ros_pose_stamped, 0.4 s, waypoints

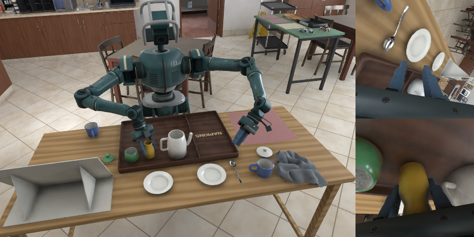R 505 -134 60, 36 24 -90, -54 84 1, 50. L 618 277 134, 30 -64 -71, 31 -64 71, 30. Base. Camera 1436 -107 863, -82 11 -56, 16 99 -4
right_pose: {position: {x: 0.5051, y: -0.1337, z: 0.0605}, orientation: {x: -0.276, y: 0.935, z: 0.066, w: 0.211}}
right_gripper: {position: 0.0502}
left_pose: {position: {x: 0.6176, y: 0.2774, z: 0.1344}, orientation: {x: 0.901, y: 0.205, z: 0.083, w: 0.373}}
left_gripper: {position: 0.0302}
base: {forward: 0.0000, left: 0.0000, turn_left: 0.000}

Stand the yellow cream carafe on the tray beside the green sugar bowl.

right_pose: {position: {x: 0.5045, y: -0.1334, z: 0.0561}, orientation: {x: -0.276, y: 0.935, z: 0.066, w: 0.211}}
right_gripper: {position: 0.0454}
base: {forward: -0.0002, left: 0.0000, turn_left: 0.000}
